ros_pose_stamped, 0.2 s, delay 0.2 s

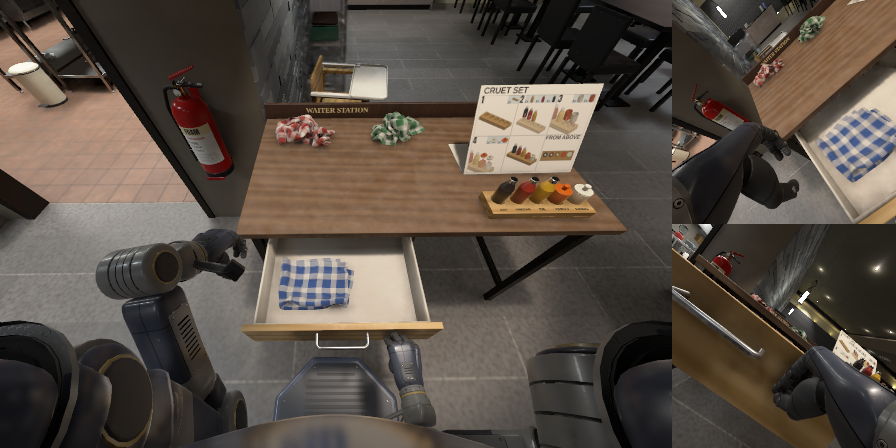R 233 -151 702, 61 5 -79, 78 8 62, 0, tips 15 38 124, 23 47 125, 5 44 123, -10 41 61, -21 40 55. L 349 229 953, 1 0 -100, -100 9 -1, 36, tips 15 -22 124, 24 -72 125, 7 -72 125, -10 -40 66, -21 -39 60. Base. Head 0 54. Camera 101 0 1452, 58 0 -81, 0 -100 0
right_pose: {position: {x: 0.2329, y: -0.1506, z: 0.7022}, orientation: {x: 0.635, y: 0.700, z: 0.240, w: 0.222}}
right_gripper: {position: 0.0000}
right_thumb: {thumb_x: 0.0150, thumb_y: 0.0379, thumb_z: 0.1243}
right_index: {index_x: 0.0228, index_y: 0.0471, index_z: 0.1246}
right_middle: {middle_x: 0.0053, middle_y: 0.0437, middle_z: 0.1233}
right_ring: {ring_x: -0.0097, ring_y: 0.0406, ring_z: 0.0612}
right_little: {little_x: -0.0215, little_y: 0.0396, little_z: 0.0554}
left_pose: {position: {x: 0.3488, y: 0.2287, z: 0.9529}, orientation: {x: -0.674, y: 0.739, z: -0.001, w: 0.003}}
left_gripper: {position: 0.0356}
left_thumb: {thumb_x: 0.0152, thumb_y: -0.0216, thumb_z: 0.1242}
left_index: {index_x: 0.0237, index_y: -0.0718, index_z: 0.1255}
left_middle: {middle_x: 0.0066, middle_y: -0.0724, middle_z: 0.1250}
left_ring: {ring_x: -0.0098, ring_y: -0.0403, ring_z: 0.0661}
left_little: {little_x: -0.0211, little_y: -0.0389, little_z: 0.0595}
base: {forward: 0.0000, left: 0.0000, turn_left: 0.000}
head: {pan: 0.000, tilt: 0.949}

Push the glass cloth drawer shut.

right_pose: {position: {x: 0.2829, y: -0.1503, z: 0.7023}, orientation: {x: 0.638, y: 0.687, z: 0.255, w: 0.239}}
right_thumb: {thumb_x: 0.0158, thumb_y: 0.0433, thumb_z: 0.1226}
right_index: {index_x: 0.0234, index_y: 0.0495, index_z: 0.1247}
right_middle: {middle_x: 0.0060, middle_y: 0.0486, middle_z: 0.1242}
right_ring: {ring_x: -0.0097, ring_y: 0.0416, ring_z: 0.0612}
right_little: {little_x: -0.0212, little_y: 0.0397, little_z: 0.0554}
left_pose: {position: {x: 0.3498, y: 0.2287, z: 0.9526}, orientation: {x: -0.674, y: 0.739, z: 0.000, w: 0.002}}
left_gripper: {position: 0.0354}
left_thumb: {thumb_x: 0.0152, thumb_y: -0.0210, thumb_z: 0.1243}
left_index: {index_x: 0.0237, index_y: -0.0717, index_z: 0.1255}
left_middle: {middle_x: 0.0066, middle_y: -0.0731, middle_z: 0.1251}
left_ring: {ring_x: -0.0099, ring_y: -0.0403, ring_z: 0.0659}
left_little: {little_x: -0.0209, little_y: -0.0388, little_z: 0.0596}
base: {forward: -0.0001, left: 0.0000, turn_left: 0.000}
